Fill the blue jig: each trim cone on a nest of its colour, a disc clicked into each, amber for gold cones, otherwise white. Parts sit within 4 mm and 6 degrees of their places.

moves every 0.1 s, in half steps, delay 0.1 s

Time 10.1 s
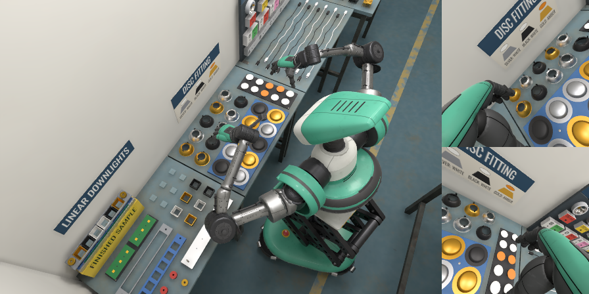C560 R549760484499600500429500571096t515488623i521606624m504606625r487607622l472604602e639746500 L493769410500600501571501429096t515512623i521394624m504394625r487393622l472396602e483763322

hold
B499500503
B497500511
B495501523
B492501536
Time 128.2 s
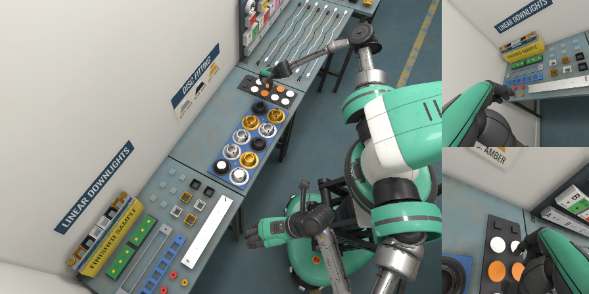C560 R537810520500600500445501584029t515517625i515577625m506544574r490540566l479539560e623716491 L522732309499600501600501499096t515512623i521394624m504394625r487393622l472396602e579733246

R523550543
R507548516
R500530500
R500510498
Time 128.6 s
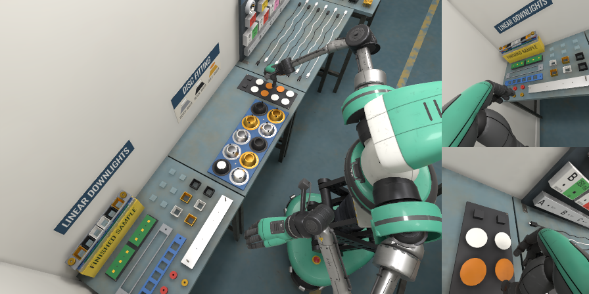C560 R542818531500600499450501586029t515517625i515577625m506544574r490540566l479539560e621719492 L522732309499600501600501499096t515512623i521394624m504394625r487393622l472396602e579733246

R500500500502500500500
hold
hold
R500510500502502502500
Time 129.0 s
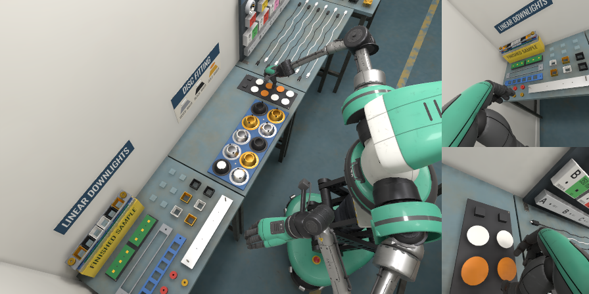C560 R542820530500600500450500586029t515517625i515577625m506544574r490540566l479539560e620720492 L523732309499600501600501499096t515512623i521394624m504394625r487393622l472396602e579733246

R500520498504504502500
R500520498
R500512500
R500506500500500502500
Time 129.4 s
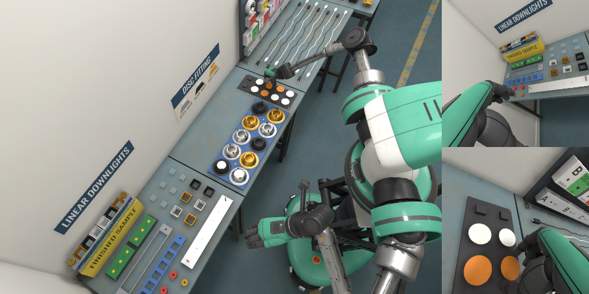C560 R542823530499600502451498587029t515517625i515577625m506544574r490540566l479539560e619722492 L522732309499600501600501499096t515512623i521394624m504394625r487393622l472396602e579733246

hold
hold
Rt500504500i500497500
Rt500506500i500495500
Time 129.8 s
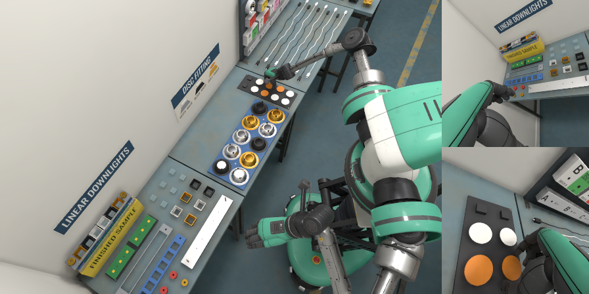C560 R542824530499600502451498587029t515517625i515577625m506544574r490540566l479539560e619722492 L523732309499600501600501499096t515512623i521394624m504394625r487393622l472396602e579733246

Rt500506500i500495500
Rt500505500i500495500
Rt500502500i500498500m500500499r500500499
Rm500500498r500500498l500500499
R500496500t500501499l500500498
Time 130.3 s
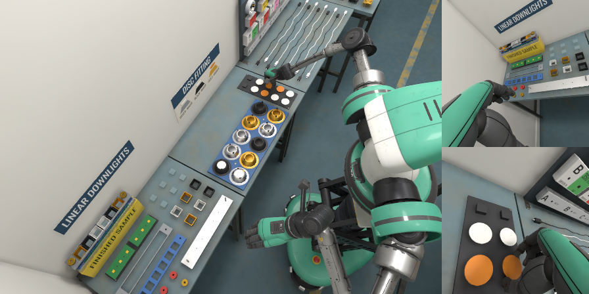C560 R542824530499600502451498587023t515521625i515574626m506544574r490540566l479539560e619722492 L522732309499600501600501499096t515512623i521394624m504394625r487393622l472396602e579733246

R500478500m500500498r500500498
R500456496
R495436480t500503500i501497500
R487432454
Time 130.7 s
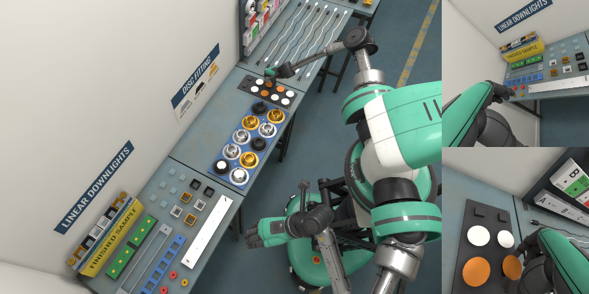C560 R542820530499600502451498587023t515521624i515574626m506544572r491540564l479539558e621720492 L522732309499600501600501499096t515512623i521394624m504394625r487393622l472396602e579733246

R480454423i500497499
R473482401498500498500
R469498391
R469502389
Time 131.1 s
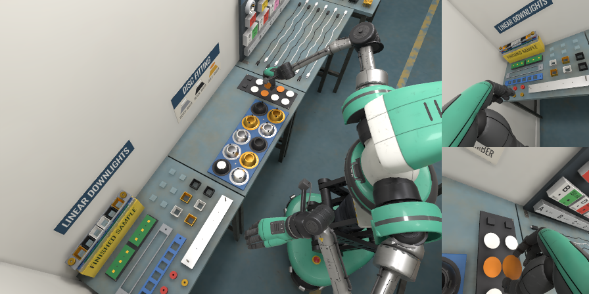C560 R538810516499600502451498587023t515521625i515573625m506544572r491540564l479539558e623716491 L523732309499600501600501499096t515512623i521394624m504394625r487393622l472396602e579733246

R469502389
R469500387500498500500
R469500389
R469500389498498498500
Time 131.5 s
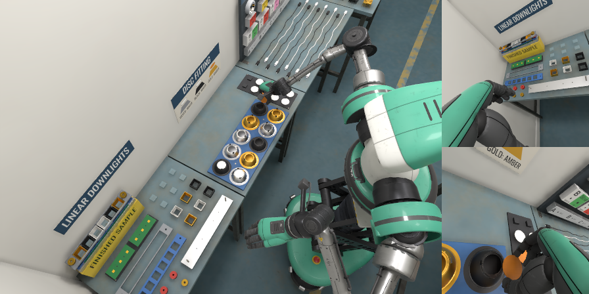C560 R532810493499600501451498587023t515521625i515573625m506544572r491540564l479539558e618722492 L522732309499600500600501499096t515512623i521394624m504394625r487393622l472396602e578733246

R469500389
R469500389
R471500389
R469500389
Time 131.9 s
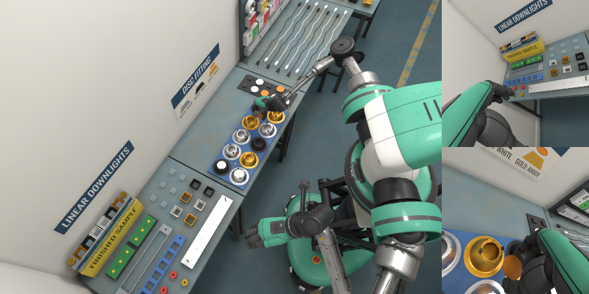C560 R525810470500600501450499587023t515521625i515573625m506544572r491540564l479539558e607734491 L522732309499600500600501499096t515512623i521394624m504394625r487393622l472396602e579733246

R469500389e425566466
R471502389e421560458
R469500391
R469500391
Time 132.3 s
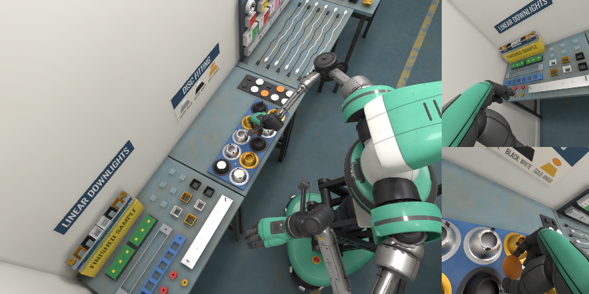C560 R519810447500600501450499587023t515521625i515573625m506544572r491540564l479539558e592748484 L523732309499600500600501499096t515512623i521394624m504394625r487393622l472396602e578733246

R471500389498498500500
R473502395
R478512421
R487522454e471518463
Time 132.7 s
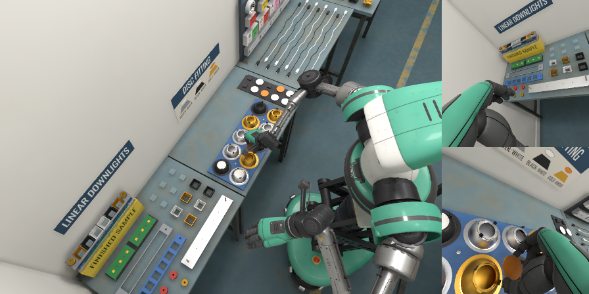C560 R513810424500600500450500587023t515521625i515573625m506544572r491540564l479539558e577759471 L522732309499600500600501499096t515512623i521394624m504394625r487393622l472396602e578733246

R495518480
R498506496500500500500
hold
R502500500
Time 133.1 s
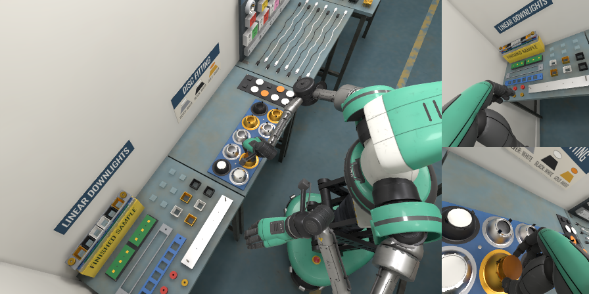C560 R511814418500600500450500587023t515521625i515573625m506544572r491540564l479539558e573762466 L522732309499600501600501499096t515512623i521394624m504394625r487393622l472396602e578733246

hold
hold
R500506500
R500510500502500502500
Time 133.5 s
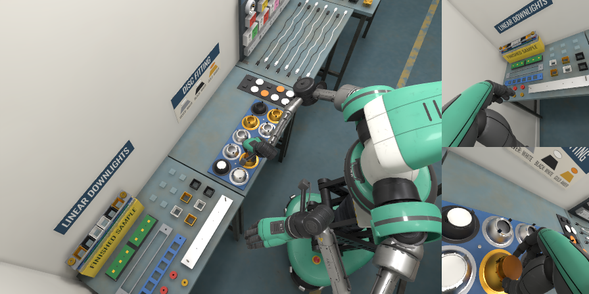C560 R511814418500600500450500587023t515521625i515573625m506544572r491540564l479539558e573762466 L522732309499600501600501499096t515512623i521394624m504394625r487393622l472396602e578733246

R500512498
R500510498502500500500t500502500i500498500
R500506500502500500500t500501500i500499500
Rt500499500i500501500
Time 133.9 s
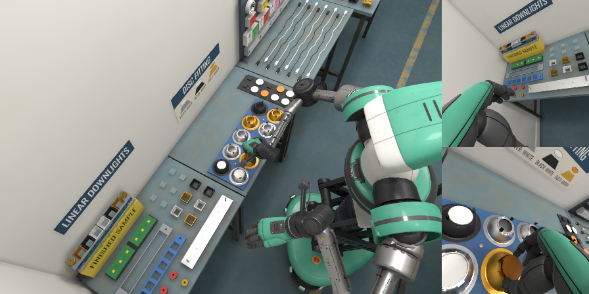C560 R511816417500600501450499587023t515521625i515573625m506544572r491540564l479539558e573763465 L522732309499600501600501499096t515512623i521394624m504394625r487393622l472396602e578733246

Rt500499500i500501500
Rt500498500i500502500
Rt500497500i500503500
Ri500503500
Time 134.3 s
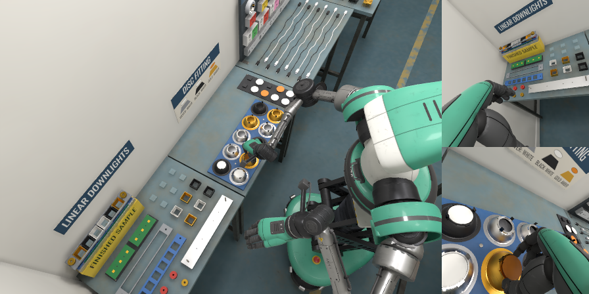C560 R511816418500600502450498587025t515519625i515574625m506544572r491540564l479539558e573763465 L522732309499600501600501499096t515512623i521394624m504394625r487393622l472396602e578733246

Ri500503500
Rt500498500i500501500
Rm500500501r500500501l500500501
Rt500499500m500500502r500500502
Rl500500502
hold
Rm500500501
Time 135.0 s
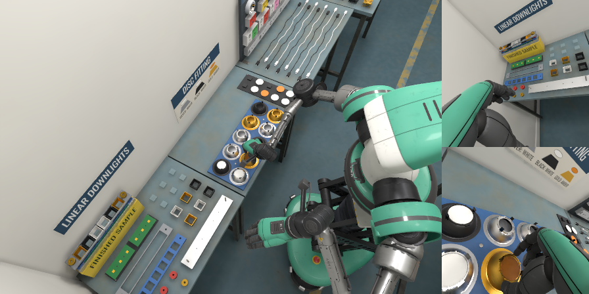C560 R511816418500600502450498587030t515516625i515578625m506544573r491540566l478539559e573763465 L522732309499600501600501499096t515512623i521394624m504394625r487393622l472396602e578733246

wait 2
R500494502498500500500
R500490504496500498500t500503500i500497500
Rt500509500i500492500
Rt500513500i500488500
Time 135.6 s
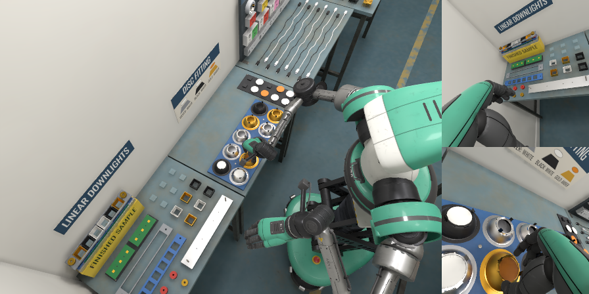C560 R511815418500600500450500587028t515517625i515576625m506543574r491540566l478539560e573762466 L522732309499600501600501499096t515512623i521394624m504394625r487393622l472396602e578733246

Rt500512499i500488500
Rt501502499i501498500
Rt501503499i501497499m500500498r500500499l501500499
Rt500502500i500496500m499500500r499500500l501500500
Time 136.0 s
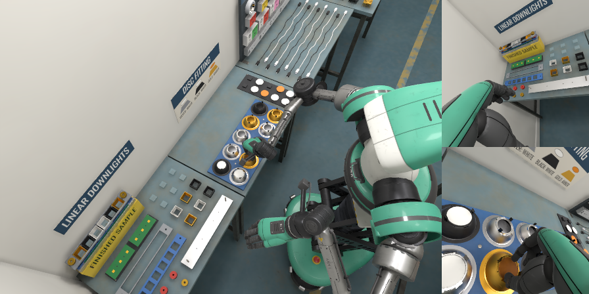C560 R511815418500600500450500587012t515528624i515566625m506543574r491540566l478539560e573762466 L522732309499600501600501499096t515512623i521394624m504394625r487393622l472396602e578733246

Rt500502500i500496500
Rt500503501i500497501m500500501r500500501
Rt500502500i500498500
Ri500498499m500500498r500501499l500500498
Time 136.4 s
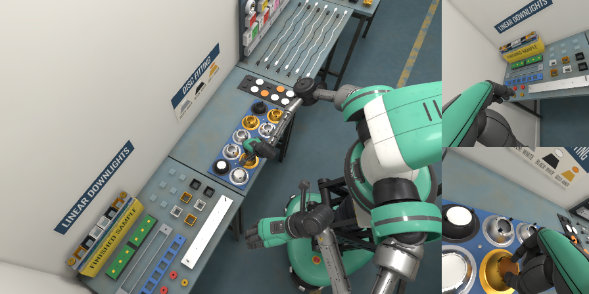C560 R511815418500600500450500587007t515531624i516562626m506543574r490540566l479539560e573762466 L522732309499600501600501499096t515512623i521394624m504394625r487393622l472396602e578733246

Rm500500501r500501500l499500500
Ri500501500m500500501r500500501l500500501
R500504500i500501501r500500501l500500501
R500508500
R502514500
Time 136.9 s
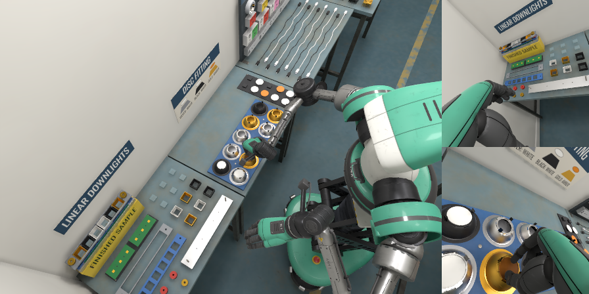C560 R511815418500600500450500587005t515532624i516561625m506543574r490540566l478539560e573762466 L523732309499600501600501499096t515512623i521394624m504394625r487393622l472396602e578733246

R502520500t500502500i500497499m500500499r500500499
R502526500m500500498r500500498l501500498
R502532500m500500497r500500497
R502534500m500500497l500500498
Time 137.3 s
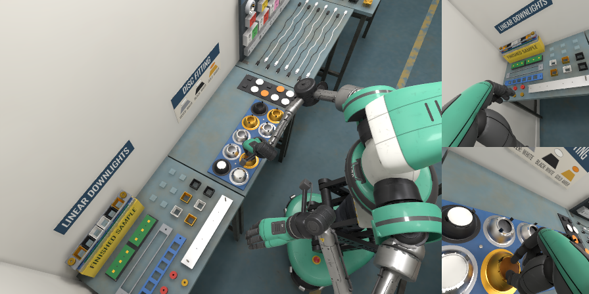C560 R511815418499600500450500587004t514534623i516560625m506544573r490541565l479539559e574762466 L523732309499600501600501499096t515512623i521394624m504394625r487393622l472396602e578733246

R502536502
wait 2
R504542504
R504544504
R504546504
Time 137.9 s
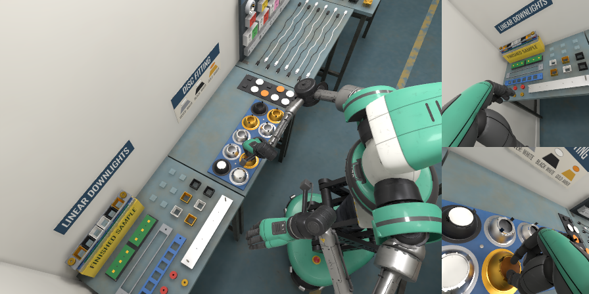C560 R511815417499600499450500587002t514534623i516559625m506544571r490540563l478539557e574763465 L523732309499600501600501499096t515512623i521394624m504394625r487393622l472396602e578733246

hold
hold
R502516504
R502492506i500499500m500500499r500500499l501501499
R498486504t500495501i499504501m500500501r499500500l501500500e496488504
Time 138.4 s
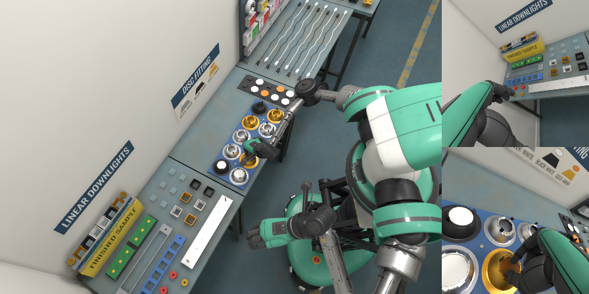C560 R512815417499600499450501587002t515535623i516559625m506544571r490540563l478539557e574763466 L523732309499600501600501499096t515512623i521394624m504394625r487393622l472396602e578733246

R500486502t500488501i499513501m500500502r500500502l501500501
Rt500483501i499517501l500500502
Rt500486500i500514500m500500502r500500502l500500502
Rm500500502r500500502
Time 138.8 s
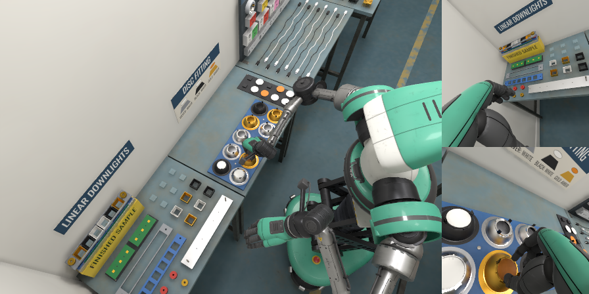C560 R511813418500600500450500587017t515525625i515569626m506544572r490540565l479539558e573761466 L522732309499600501600501499096t515512623i521394624m504394625r487393622l472396602e578733246

Rr500500501
hold
hold
hold
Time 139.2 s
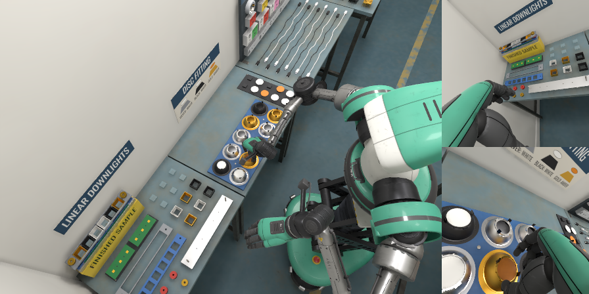C560 R511814418501600500450500587029t515517624i515577625m506544574r490540566l479539559e573761466 L522732309499600501600501499096t515512623i521394624m504394625r487393622l472396602e578733246

hold
hold
hold
R500506502
R500510502t500504500i500497500
